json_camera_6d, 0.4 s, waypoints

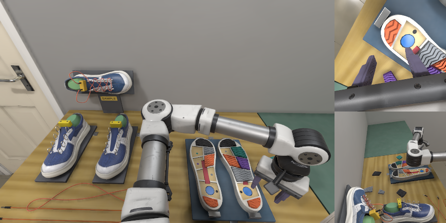R 313 254 476, 0 78 62, -77 -40 50, 58. Base. Camera 1367, 0 -78 -62
{"arm": {"position": [0.313, 0.254, 0.476], "rotation": [-0.644, 0.474, -0.601, -0.765, -0.400, 0.504], "gripper": 0.058}, "base": [0.000, 0.000, 0.000]}

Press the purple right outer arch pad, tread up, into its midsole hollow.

{"arm": {"position": [0.341, 0.241, 0.491], "rotation": [-0.128, 0.613, -0.780, -0.992, -0.081, 0.099], "gripper": 0.059}, "base": [0.000, 0.000, 0.000]}
